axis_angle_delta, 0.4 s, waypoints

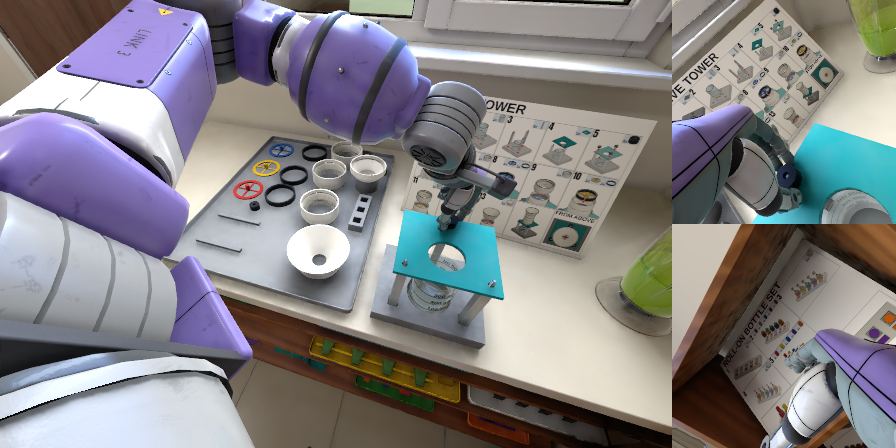R 264 -315 94, 98 21 0, 21 -98 0, 96, tips 15 -12 123, 21 106 124, 4 106 125, -13 107 122. L 518 184 166, -1 -1 -100, -100 -4 1, 29, tips 15 -25 124, 24 -68 125, 6 -69 125, -10 -40 66. Base. Head 50 46. Camera 149 61 499, 45 53 -72, 76 -65 0

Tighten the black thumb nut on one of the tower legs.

right position: 0.0 0.0 0.0; thumb: 0.0 0.0 0.0; index: 0.0 0.0 0.0; middle: 0.0 0.0 0.0; ring: 0.0 0.0 0.0
left position: 0.1 0.1 0.0; rotation: 0.01 0.00 1.00 51.2; gripper: 2.9; thumb: 0.0 -0.1 0.0; index: 0.0 0.1 0.0; middle: 0.0 0.0 0.0; ring: 0.0 0.0 0.0
